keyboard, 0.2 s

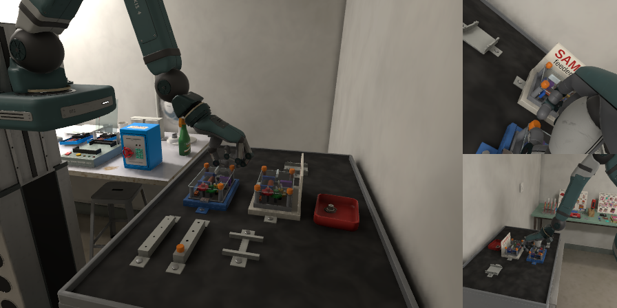R 5 268 648, 13 99 1, 93 -12 -36, 7, tips 17 30 106, 19 61 108, 6 44 63. Base. Camera 315, 0 33 94, 100 -1 0

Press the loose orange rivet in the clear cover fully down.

> d6 r4 s2 x1 index 0 2 0 middle 0 -1 3
